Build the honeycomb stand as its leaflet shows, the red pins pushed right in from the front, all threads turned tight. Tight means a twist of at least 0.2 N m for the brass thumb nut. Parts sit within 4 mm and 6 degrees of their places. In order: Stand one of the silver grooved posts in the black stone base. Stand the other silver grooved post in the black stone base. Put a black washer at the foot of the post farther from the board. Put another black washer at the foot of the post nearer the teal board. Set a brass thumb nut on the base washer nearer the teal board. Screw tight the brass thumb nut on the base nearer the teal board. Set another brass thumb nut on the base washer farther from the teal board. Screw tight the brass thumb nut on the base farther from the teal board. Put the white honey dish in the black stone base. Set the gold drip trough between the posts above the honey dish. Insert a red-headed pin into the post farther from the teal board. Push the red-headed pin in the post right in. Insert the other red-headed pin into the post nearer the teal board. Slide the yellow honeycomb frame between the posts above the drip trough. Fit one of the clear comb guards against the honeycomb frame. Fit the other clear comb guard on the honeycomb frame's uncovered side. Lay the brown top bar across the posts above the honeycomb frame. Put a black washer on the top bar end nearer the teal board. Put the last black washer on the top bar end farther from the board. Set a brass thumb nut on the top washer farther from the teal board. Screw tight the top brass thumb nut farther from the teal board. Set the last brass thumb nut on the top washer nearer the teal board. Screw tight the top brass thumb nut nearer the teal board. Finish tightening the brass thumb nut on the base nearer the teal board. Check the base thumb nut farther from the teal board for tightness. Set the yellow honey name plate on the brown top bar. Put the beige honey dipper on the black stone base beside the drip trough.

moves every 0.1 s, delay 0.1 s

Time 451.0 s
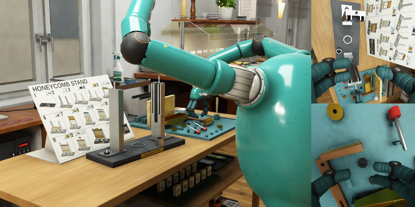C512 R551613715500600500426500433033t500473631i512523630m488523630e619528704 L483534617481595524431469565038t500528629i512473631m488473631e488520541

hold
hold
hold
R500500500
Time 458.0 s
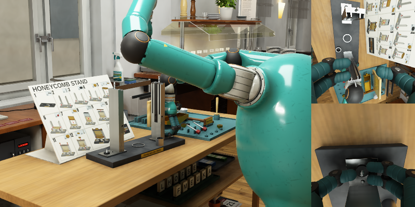C512 R511616649495600494574500432019t500479630i512515631m488515631e583540674 L483534617481595525430469565038t500528629i512473631m488473631e488520541

Rt500499500
hold
hold
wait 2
R500490500
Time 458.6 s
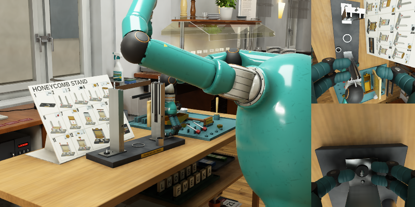C512 R511616650495600494574500432025t500478630i512520631m488520631e583540674 L483534617481595525430469565038t500528629i512473631m488473631e488520541

R500479500
R500476500
R500481499
R500489500
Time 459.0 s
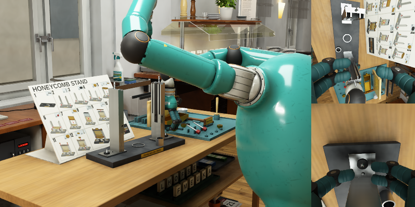C512 R511608649494600494574500432025t500478630i512520631m488520631e584535675 L483534617481595525430469565038t500528629i512473631m488473631e488520541

hold
hold
hold
Rt500499502i500502502m500502502
Rt500488511i500513511m500513511
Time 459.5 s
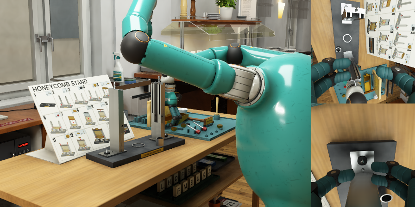C512 R511606649495600494574500433025t500478630i512520631m488520631e584535675 L483534617481595525430469565038t500528629i512473631m488473631e488520541

Rt500470517i500533517m500533517
Rt500456514i500542514m500542514
Rt500461506i500537506m500537506
Rt500474499m500522500
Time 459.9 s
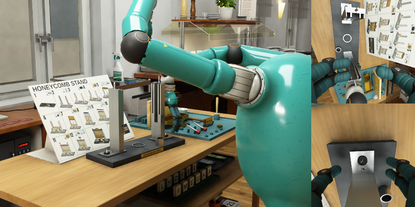C512 R511606649495600494574500433094t500444648i512555648m488555648e584535675 L483534617481595525430469565038t500528629i512473631m488473631e488520541

Rt500487498i500514498m500514498
hold
hold
hold
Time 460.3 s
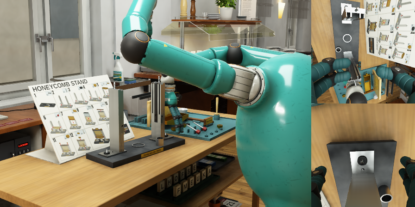C512 R511606649495600494574500433126t500425646i512573647m488573647e584535675 L483534617481595525430469565038t500528629i512473631m488473631e488520541

R504499510500506500500t500509500i500491500m500491500e505494506
R508498522500513501500t500512500i500488500m500488500
R513498534500519502500t500511500i500489500m500489500
R516497542499523502500t500509499i500490499m500490499
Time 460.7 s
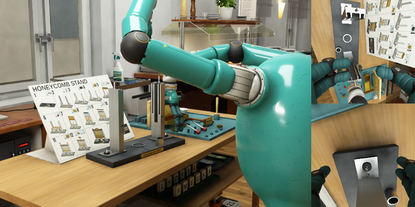C512 R514605658492600495561501421110t500436646i512563647m488563647e589532681 L483534617481595525430469565038t500528629i512473631m488473631e488520541

R518497547499526502500t500507500i500489500m500489500
R519497548500527501500t500506500i500489500m500489500
R519498548500527501500t500506500i500488500m500488500
R519497548500527502500t500506500i500488500m500488500
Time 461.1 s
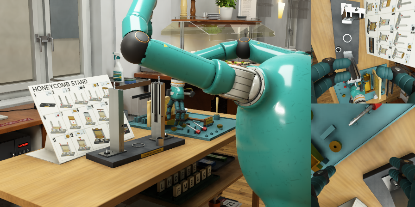C512 R522604679488599498524501403090t500444646i512551647m488550647e601528692 L483534617481595525430469565038t500528629i512473631m488473631e488520541

R519497549500527502500t500507500i500488500m500488500
R518497548500526502500t500508500i500488500m500488500
R517498546500525502500t500509500i500488500m500488500
R515499540500523501500t500509500i500488500m500488500
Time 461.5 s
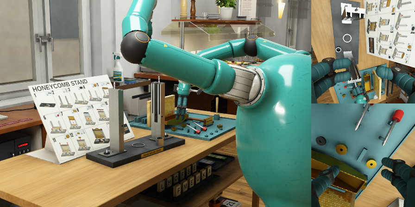C512 R530603701485599503484501401067t500452646i512537647m488536647e611527699 L483534617481595525430469565038t500528629i512473631m488473631e488520541

R510507526500515501500t500509500i500488500m500488500
R505514511500506501500t500509500i500495500m500495500
R501511502500502500500t500511500i500494500m500494500
Rt500512500m500497500
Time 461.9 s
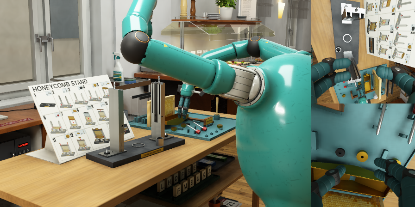C512 R533607708485599504470500405047t500463646i512527647m488527647e613529701 L483534617481595524430469565038t500528629i512473631m488473631e488520541

Ri500499500m500499500
R500500500t500504499i500496499m500496499
R500502501t500504500i500499500m500499500
R501511502t500504499i500497499m500498499
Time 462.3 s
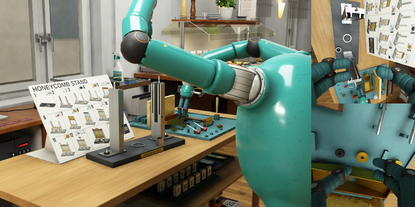C512 R533607708485599505470500405035t500472646i512523646m488523646e613529701 L483534617481595525430469565038t500528629i512473631m488473631e488520541

R502520502500499500500t500506498i500496499m500496499
R502524501t500502500i500501500m500501500
R501521501e496508499
R500512500
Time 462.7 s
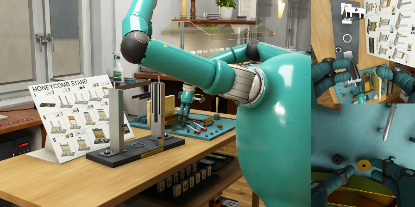C512 R534616709485599505470500404030t500476645i512523646m488523646e612533701 L483534617481595525430469565038t500528629i512473631m488473631e488520541

hold
hold
hold
hold
